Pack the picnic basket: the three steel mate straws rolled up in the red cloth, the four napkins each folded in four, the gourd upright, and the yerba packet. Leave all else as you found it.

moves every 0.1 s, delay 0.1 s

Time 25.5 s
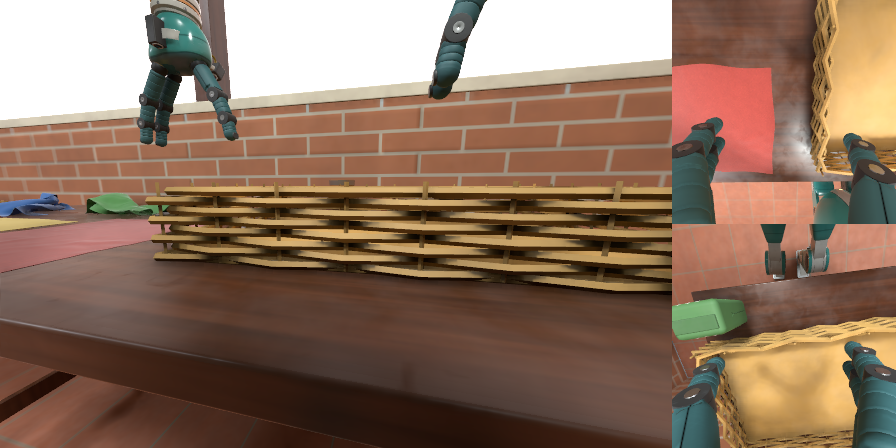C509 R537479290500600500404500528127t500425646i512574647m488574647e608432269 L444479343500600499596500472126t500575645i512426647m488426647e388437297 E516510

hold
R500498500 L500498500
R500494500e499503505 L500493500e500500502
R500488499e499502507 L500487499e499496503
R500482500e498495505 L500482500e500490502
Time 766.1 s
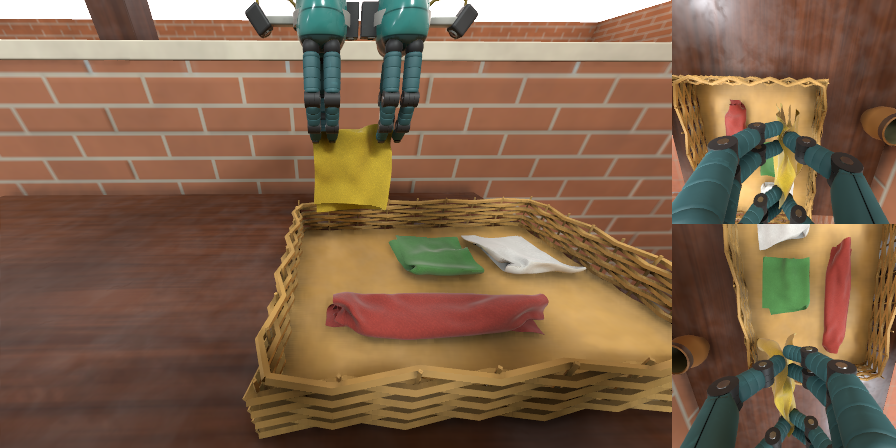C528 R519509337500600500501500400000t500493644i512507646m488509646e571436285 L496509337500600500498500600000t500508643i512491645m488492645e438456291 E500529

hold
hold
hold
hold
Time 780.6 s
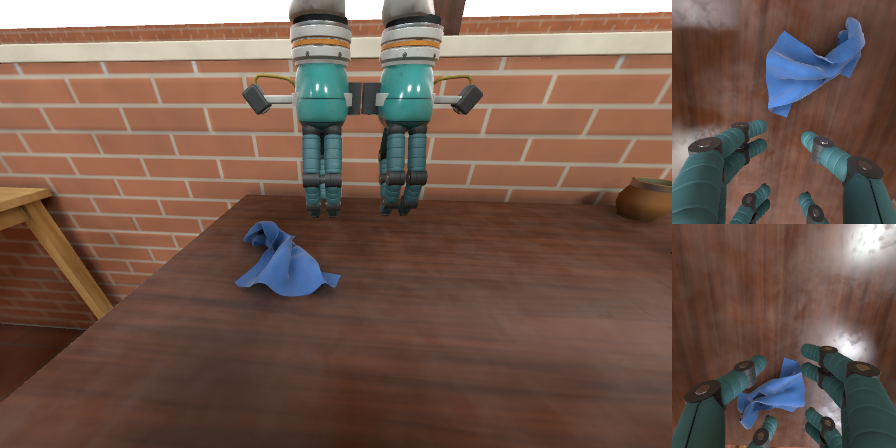C528 R519529324500600500501500400037t500472646i512526647m488526647e576440285 L496529323500600500499500600037t500528646i512474647m488474647e429465291 E500529

hold
R499500500499503500500 L496500500500497500500
R499501500499507501500t500501500i500499500 L492500499500494500500t500499500i500501500m500501500
R498502499498511501500 L488500499500491500500
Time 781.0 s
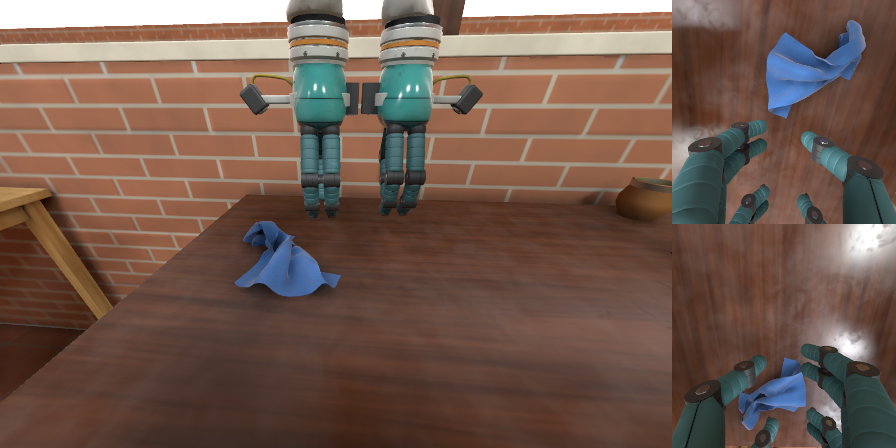C528 R519529324500600499498499400037t500472646i512526647m488526647e576440285 L495529323500600500496500600037t500528646i512474647m488474647e429465291 E500529

R498503499497514501500t500502500m500499500 L485501499500489500500
R497503499497515501500 L484501499500488500500
R497503499498516501500t500502500i500499500 L485501499500487500500t500499500i500501500
R497503499498516501500t500501500m500499500 L485502499500487500500m500501500
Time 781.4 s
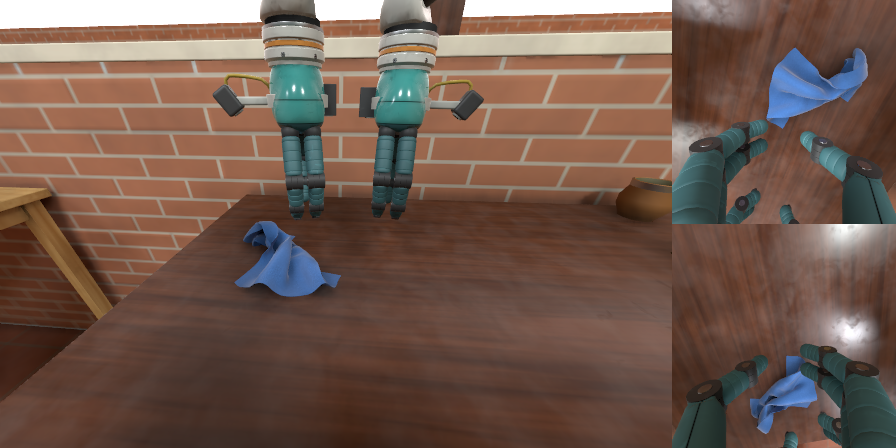C528 R518530324498600496477495403035t500474646i512525647m488525647e575441286 L489529323500600500479500598035t500527646i512475647m488475647e423465289 E500529

R496504499497515501500t500501500 L486502498500488500500
R496504499497515501500i500499500m500499500 L486502499500487500500t500499500i500501500m500501500
R496504499497516501500i500499500m500499500 L487502499500487500500
R495504499497515502500m500499500 L488503499500488500500t500499500i500501500m500501500
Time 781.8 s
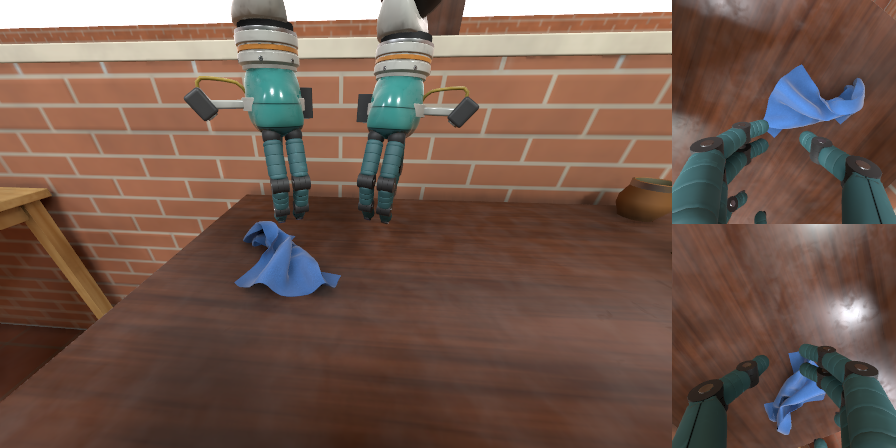C528 R516532323495600493454491411033t500475646i512524647m488525647e574442286 L482530322500600501460499591033t500526646i512476647m488475647e417466288 E500529

R495504499498515502500t500501500 L489503499500488500500
R496504499498515501500i500499500m500499500 L490503498499487500500t500496499i500504499m500503499
R496504499497515501500 L491502498500487500500t500499500i500501500m500501500
R495505499497515502500 L491503499500488500500
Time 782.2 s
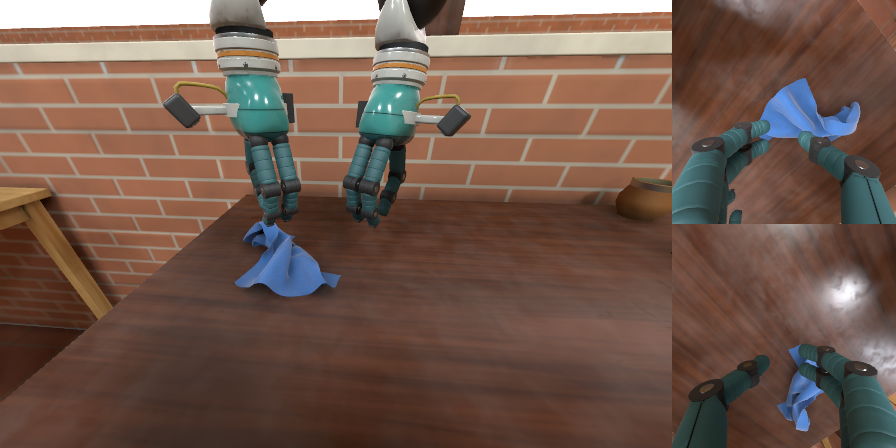C528 R514533323491599490435487425031t500476646i512524647m488524647e573443287 L478531322500600500443500582029t500523645i512478646m488477646e413467286 E500529

R495504499498515503500 L492504499500489499500e493498497
R496504499499515504500 L492505499500488499500
R496503498499515504500 L491505499500488500500
R495504497498515504500 L492507498499489500500
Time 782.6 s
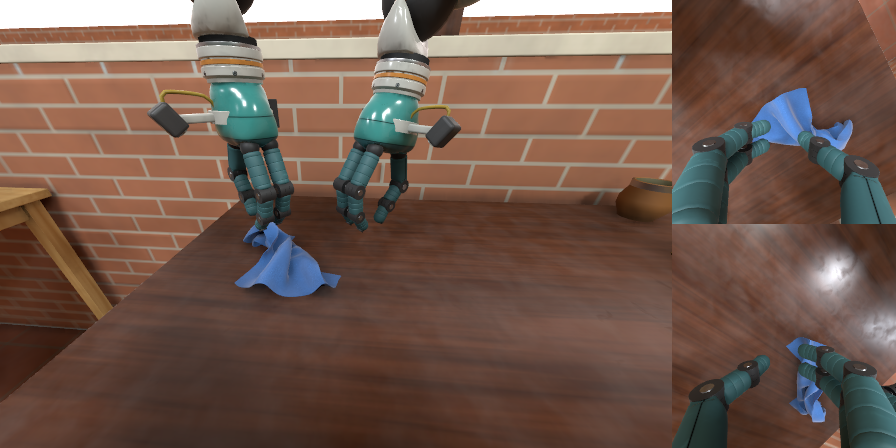C528 R512535322484598490420482442031t500476646i512523647m488523647e574444287 L474533321501600500429500570030t500524645i512477647m488477646e409466285 E500529

R494504498498515504500 L492506498500488500500
R494505498498515504500 L493507499500488500500
R493505498499515504500 L493509499500488500500
R493506498499515504500 L494511499500488500500
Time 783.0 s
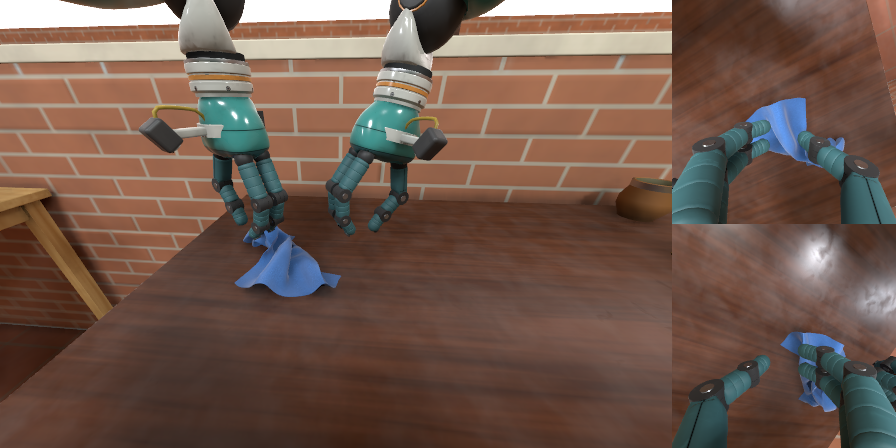C528 R509537321476597492411475463031t500476646i512523647m488523647e576444287 L471536320500600500417500556030t500524645i512477647m488477646e406468284 E500529

R492506498498515504500 L495511499500489500500
R492507499498515504500 L496512499500489500500
R491510500498515504500 L497515499500488499500
R489514501499513504500 L498519499500490499500
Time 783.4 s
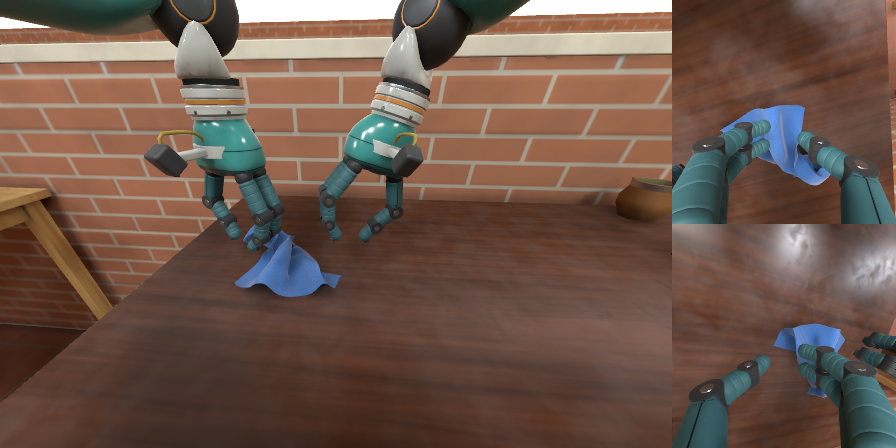C528 R505540320469595496406469485031t500476646i512523647m488523647e576444287 L468542320501600500409500540030t500524645i512477647m488477646e405471283 E500529

R487519501499510503500 L499523500500492500500
R488520501 L500523501
R491518502 L500519500
R495511501 L500510500500500500500
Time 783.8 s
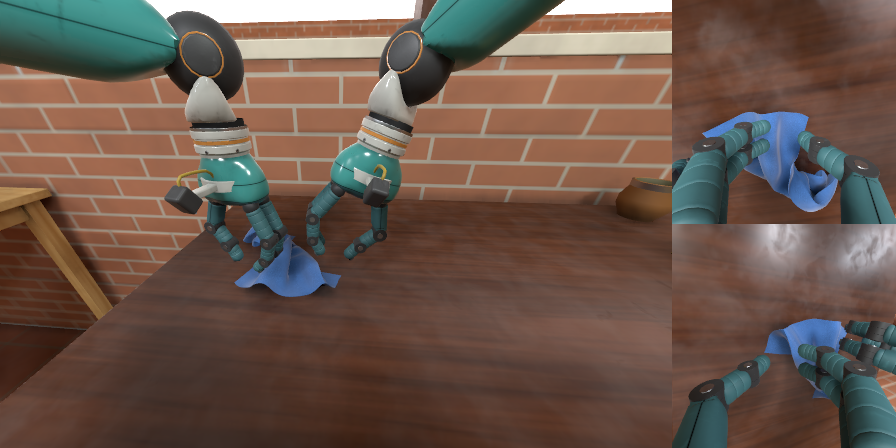C528 R500548321466594499406466497031t500476646i512523647m488523647e572448288 L468551320501600500405501531030t500524645i512477647m488477646e405476282 E500529

L500503500
hold
R501499500500501500500
hold
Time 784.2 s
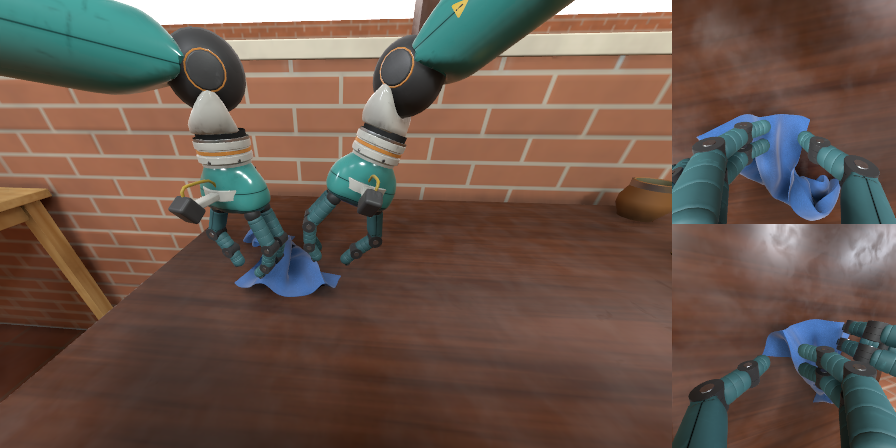C528 R499550321466594499406466497031t500476646i512523647m488523647e570450289 L468553320501600500405501531030t500524645i512477647m488477646e405477282 E500529

R500500501
hold
hold
L501502500
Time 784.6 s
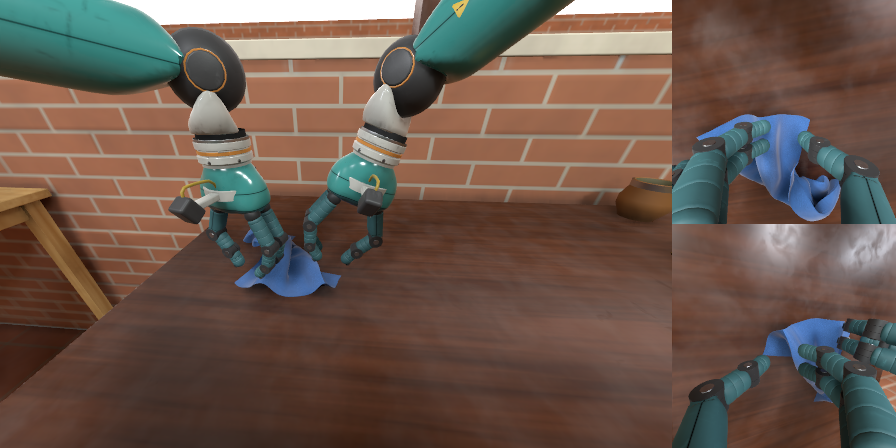C528 R499550321466594499406466497031t500476646i512523647m488523647e570450289 L468553320501600500405501531030t500524645i512477647m488477646e405477282 E500529

L501505501
L501508501
L501510501
L502511501
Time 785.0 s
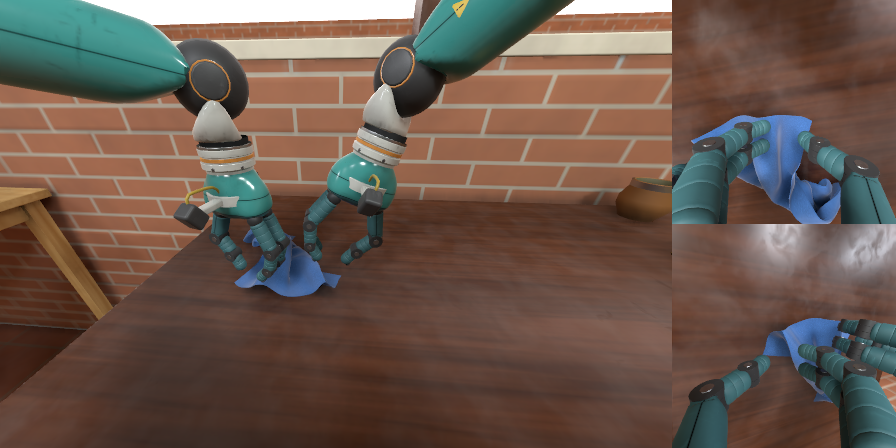C528 R499550321466594499406466497031t500476646i512523647m488523647e570450289 L468555320501600500405501531030t500524645i512477647m488477646e406479282 E500529

L502511501e503503501
L501509501500500499500e502501501
L501506500e501502500
hold
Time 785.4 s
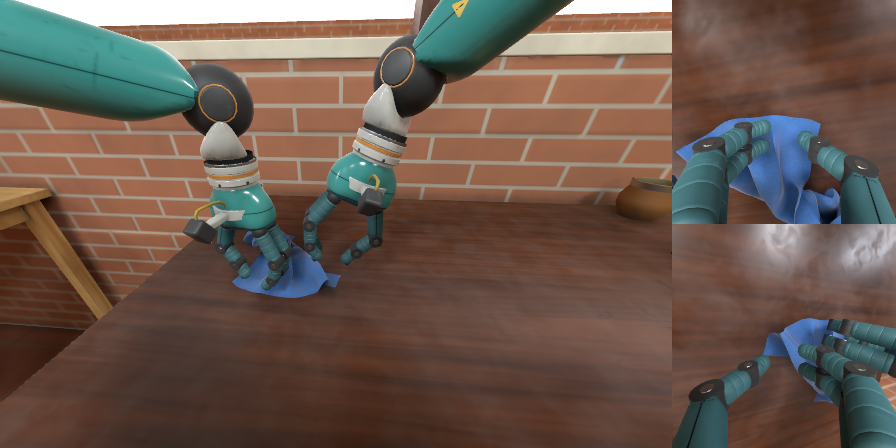C528 R499550321466594499406466497031t500476646i512523647m488523647e570450289 L469560320502600500405502531030t500524645i512477647m488477646e407480283 E500529

L500501500
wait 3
L500501500
L500503500
L500505500
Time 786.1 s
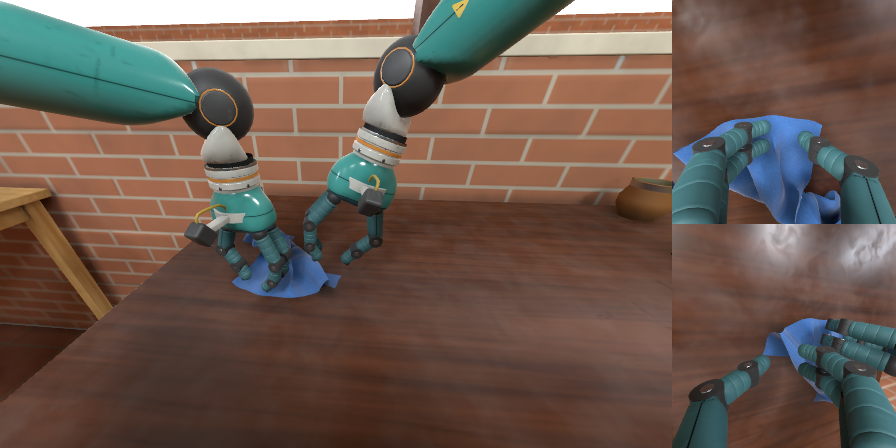C528 R499550321466594499406466497031t500476646i512523647m488523647e570450289 L469560320502600500405502531030t500524645i512477647m488477646e407481283 E500529

L500505500
L500505500
hold
Li500499500
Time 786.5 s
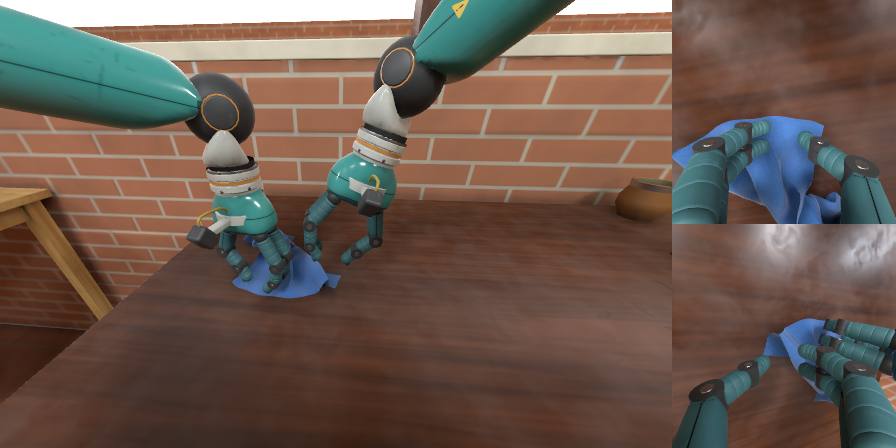C528 R499550321466594499406466497031t500476646i512523647m488523647e570450289 L469561321502600500405501532030t500524645i512478646m488477646e408482283 E500529

hold
L500505499
Lt500501501
Li500499501
L500504499500500501500
L500504499500500502500i500498501
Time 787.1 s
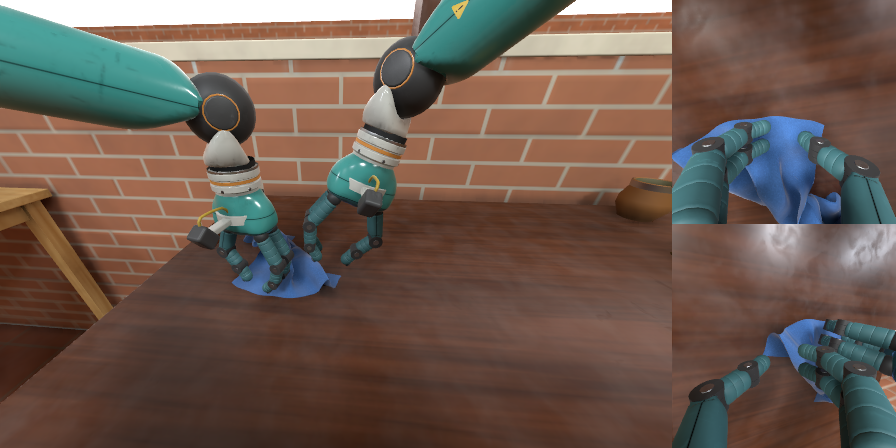C528 R499550321466594499406466497031t500476646i512523647m488523647e570450289 L469561321501600500405501531030t500524645i512478646m488477646e408482283 E500529

hold
Lm500500501
Li500497501
Lm500499501
Li500496501
hold
Lt500499500i500498501m500500501
Lt500494498i500503499m500504499
Lt500489496i500507498m500507498
